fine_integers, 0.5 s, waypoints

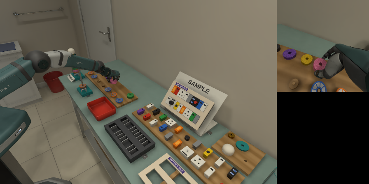R 342 744 74, -25 30 -92, 77 64 0, 29, tips 15 16 124, 15 76 126, 6 44 64. Base. Camera 762 -243 718, -19 79 -58, 98 22 -1
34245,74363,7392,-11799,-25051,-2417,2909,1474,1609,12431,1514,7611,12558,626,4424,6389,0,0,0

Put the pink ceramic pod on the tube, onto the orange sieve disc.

25888,71163,16626,-10698,-25520,-2104,1426,1500,2501,12332,1597,6755,12453,626,4465,6345,-9,0,6
